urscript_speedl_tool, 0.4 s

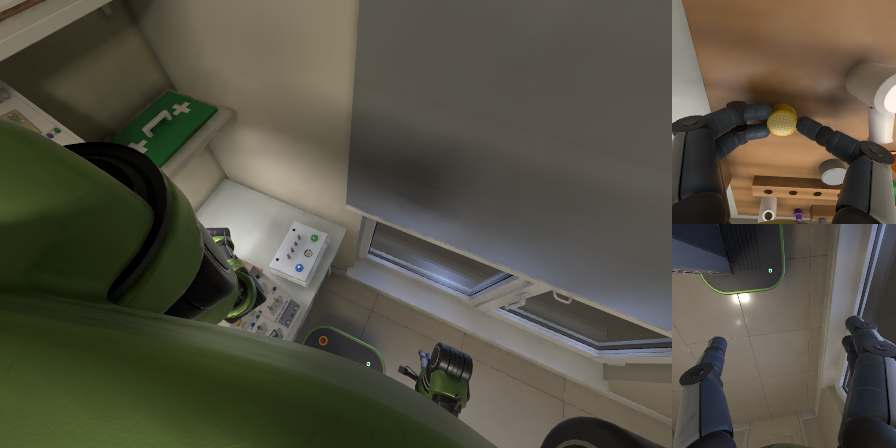R 251 922 -47, 5 99 10, 42 -11 90, 126, tips 0 -75 146, 12 74 147, -12 74 147. L -435 1022 306, 0 100 0, -45 0 -90, 24, tips 0 21 129, 12 -21 130, -12 -21 130. Base. Head 25 62. Camera 1040, 0 88 47, 100 0 0

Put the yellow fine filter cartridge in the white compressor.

speedl(in_tool([0.000, 0.000, 0.000, 0.00, 0.00, 0.00]), a=5) # right
rq_move(0) # right
set_thumb([0.000, 0.000, 0.000]) # right
set_index([0.000, 0.000, 0.000]) # right
set_middle([0.000, 0.000, 0.000]) # right
speedl(in_tool([0.048, -0.126, -0.128, -0.01, 0.00, 0.11]), a=5) # left
rq_move(236) # left
set_thumb([0.000, 0.000, 0.000]) # left
set_index([0.000, 0.000, 0.000]) # left
set_middle([0.000, 0.000, 0.000]) # left
set_base([0.000, 0.000, 0.000])
set_head([0.00, 0.00])
